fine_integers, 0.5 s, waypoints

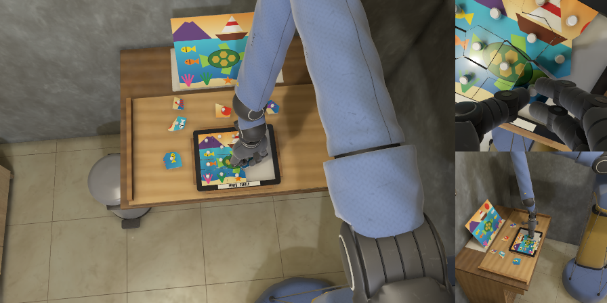R 196 -642 75, 1 0 -100, -95 -31 -1, 1, tips 0 -13 177, 15 14 179, -15 8 177. Base. Camera 322 -210 1348, -5 -35 -94, -99 14 0
19635,-64241,7533,-25408,18433,-103,113,0,-1267,17674,1517,1359,17884,-1517,835,17681,0,0,0

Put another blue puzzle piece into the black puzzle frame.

18896,-63947,5756,-25659,17939,-18,0,0,-804,17446,1517,744,17649,-1517,829,17631,-14,14,9
